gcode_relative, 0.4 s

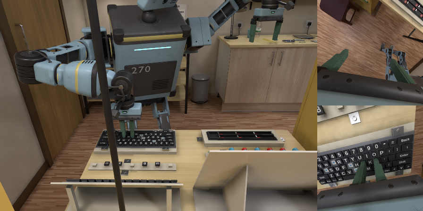R 429 -174 894, 0 0 -100, -30 -95 0, 21. L 303 466 1182, 0 0 -100, 0 -100 0, 110. Base. Camera 1113 -234 1357, -86 23 -46, 27 96 -2

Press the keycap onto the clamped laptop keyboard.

T1 G91 G1 X0.0 Y0.0 Z0.0 A0.0 B0.0 C0.0 S0.0
